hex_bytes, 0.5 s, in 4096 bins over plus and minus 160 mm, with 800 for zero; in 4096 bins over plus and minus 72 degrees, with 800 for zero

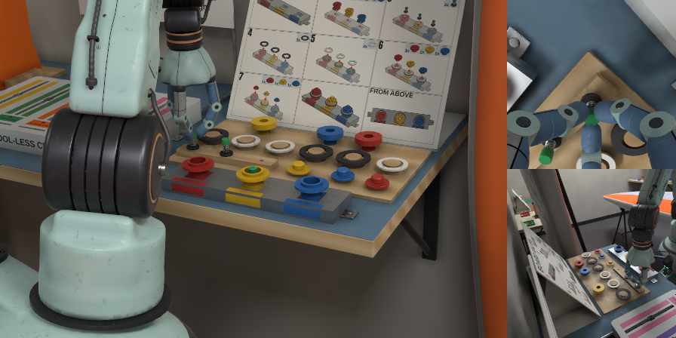R -130 527 1362, 0 100 0, 27 0 96, 9, tips 0 -11 146, 10 6 147, -12 7 146. Camera 1431, -2 41 91, 100 4 0

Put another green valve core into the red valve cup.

79972063A800800800FFF80080080080B80D80E7F280980B
